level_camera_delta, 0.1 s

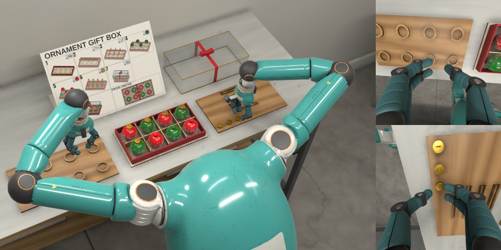R 276 1493 1237, 0 100 2, -47 -2 88, 23, tips 0 -21 145, 12 19 147, -12 19 147. L -280 1410 1001, -4 100 -1, 88 4 47, 23, tips 0 21 145, 12 -19 146, -12 -19 147. Base. Camera 1543, 4 79 62, 100 -5 0

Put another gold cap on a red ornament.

R499502500500500500501t500499500i500500500m500500500 L500500500t500500500i500500500m500500500 B500500500
